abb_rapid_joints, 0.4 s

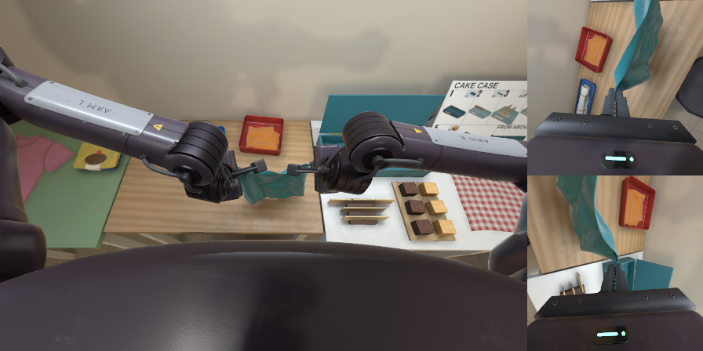R joints 70 51 -85 136 -84 -50 76, 415 -146 257, 57 4 -82, 82 6 57, 2. L joints 97 31 -112 136 -73 -43 112, 395 74 256, 55 -11 -82, -83 -20 -53, 2. Torso joints 864. Base. Head 0 62. Camera 120 -1 755, 47 0 -88, 0 -100 0
T_ROB_R: MoveAbsJ [70.4,51.2,-84.8,136.2,-83.8,-50.4,75.7], vmax, fine, tool0;
T_ROB_R: g_MoveTo 2.0;
T_ROB_L: MoveAbsJ [97.0,31.1,-111.7,135.6,-73.2,-43.1,111.6], vmax, fine, tool0;
T_ROB_L: g_MoveTo 2.1;
Set_torso [863.6];
Set_base [0.0,0.0,0.0];
Set_head [0.0,62.0];

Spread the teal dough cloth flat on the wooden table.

T_ROB_R: MoveAbsJ [91.3,46.9,-103.0,143.0,-83.9,-46.1,96.1], vmax, fine, tool0;
T_ROB_R: g_MoveTo 0.1;
T_ROB_L: MoveAbsJ [103.8,31.9,-114.1,140.1,-73.3,-41.9,106.1], vmax, fine, tool0;
T_ROB_L: g_MoveTo 0.5;
Set_head [0.0,61.9];
